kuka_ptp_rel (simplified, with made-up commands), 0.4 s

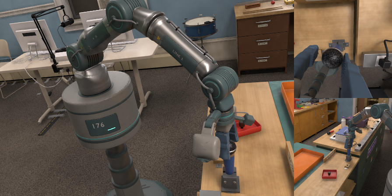R joints -36 57 68 0 55 167, 594 408 159, -1 0 -100, 75 -66 -1, 66. Torso joints 302. Camera 1228 185 751, -88 3 -47, 14 97 -19

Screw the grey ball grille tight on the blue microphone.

PTP_REL {A1 -0.01, A2 1.89, A3 -3.84, A4 0.15, A5 1.65, A6 -24.73}
